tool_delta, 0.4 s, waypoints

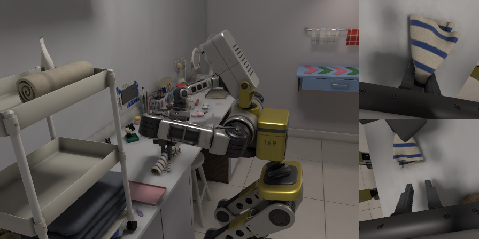R -55 664 1455, -17 92 -36, -93 -2 38, 25. L -101 715 1314, 0 100 0, 93 0 -36, 17. Base. Camera 1492, -2 37 93, 100 6 0

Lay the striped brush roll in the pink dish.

R493508466501487499512 L496500481501500500496 B500500500
